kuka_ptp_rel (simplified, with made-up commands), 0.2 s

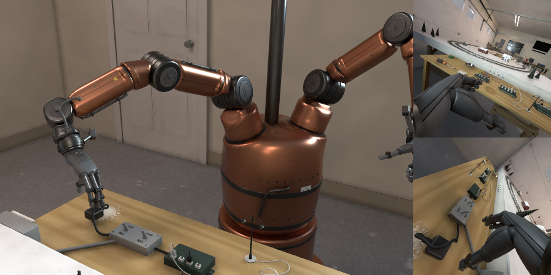R joints 50 47 -27 49 -127 -77 65, 392 -645 870, 7 -5 -100, 84 54 4, 81, tips 12 -10 103, 17 89 104, 4 90 105, -10 90 102. L joints 13 34 -6 114 100 52 -81, 523 114 936, 5 -94 -35, -100 -4 -3, 81, tips 13 10 103, 18 -89 104, 3 -89 105, -11 -90 102. Torso joints 26. Camera 1307 -566 1358, -91 22 -36, 23 97 0

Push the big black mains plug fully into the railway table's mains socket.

R: PTP_REL {A1 2.04, A2 1.04, A3 -0.85, A4 -3.00, A5 -2.39, A6 -6.42, A7 -2.66}
